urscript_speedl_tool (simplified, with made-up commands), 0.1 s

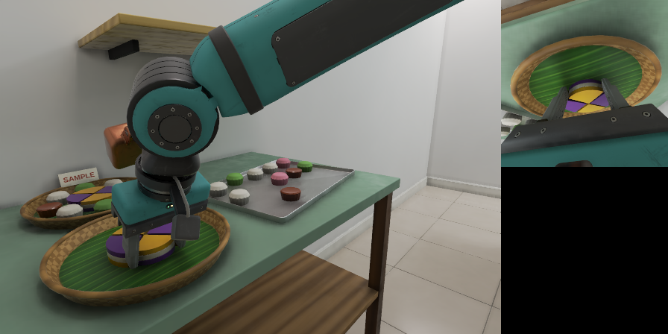R -145 212 367, -30 90 32, -74 0 -68, 63. Camera 241, -1 25 97, 100 4 0

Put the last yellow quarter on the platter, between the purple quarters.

speedl(in_tool([0.002, 0.001, 0.005, 0.00, 0.00, 0.00]), a=5)
rq_move(111)
